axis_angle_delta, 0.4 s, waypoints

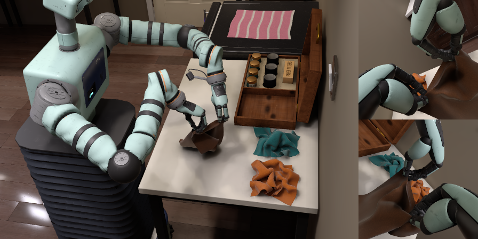R 465 -84 174, 0 0 -100, 100 0 0, 0, tips 11 37 102, 17 43 104, 4 44 104. L 532 -23 174, 0 0 -100, -50 87 0, 0, tips 14 -36 103, 18 -47 105, 3 -45 104. Base. Camera 753 -1133 1087, -24 74 -62, 97 23 -10

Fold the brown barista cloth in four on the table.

right position: 1.8 1.9 4.9; rotation: -0.01 0.01 1.00 11.8; thumb: 0.5 2.3 -1.3; index: -0.1 -1.6 -0.8; middle: 0.0 -0.7 -0.4
left position: 0.2 3.1 4.9; rotation: 0.01 0.04 1.00 10.4; thumb: 0.2 -2.4 -1.3; index: -0.2 1.9 -0.9; middle: 0.1 0.7 -0.4
base: 0.0 0.0 0.0
